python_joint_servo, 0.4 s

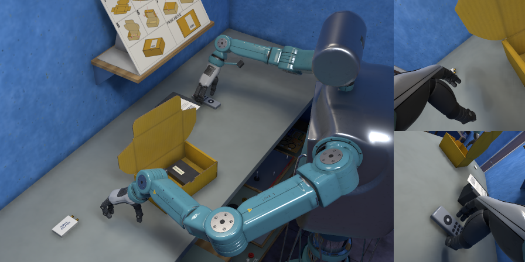R joints 49 45 -24 53 85 -78 -82, 544 -431 876, 9 -4 -99, 43 90 0, 54, tips 16 12 125, 21 82 126, 4 80 125. L joints 74 41 -78 80 49 -55 44, 629 255 915, 0 0 -100, -100 3 0, 77, tips 15 -1 124, 21 -93 126, 4 -93 126. Torso joints 332. Base. Camera 154 1194 2138, 19 -73 -65, -97 -25 -1
right.servo_j([0.849, 0.794, -0.423, 0.929, 1.476, -1.354, -1.429])
right.gripper.move(0.054)
right.move_thumb(0.016, 0.012, 0.125)
right.move_index(0.021, 0.082, 0.126)
right.move_middle(0.004, 0.080, 0.125)
left.servo_j([1.291, 0.721, -1.357, 1.389, 0.854, -0.968, 0.775])
left.gripper.move(0.077)
left.move_thumb(0.015, -0.001, 0.124)
left.move_index(0.021, -0.093, 0.126)
left.move_middle(0.004, -0.093, 0.126)
torso.move(0.332)
base.move(0.000, 0.000, 0.000)

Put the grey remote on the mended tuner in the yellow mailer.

right.servo_j([0.840, 0.783, -0.422, 0.907, 1.473, -1.336, -1.445])
right.gripper.move(0.041)
right.move_thumb(0.015, 0.018, 0.125)
right.move_index(0.021, 0.073, 0.126)
right.move_middle(0.004, 0.072, 0.125)
left.move_thumb(0.015, -0.002, 0.125)
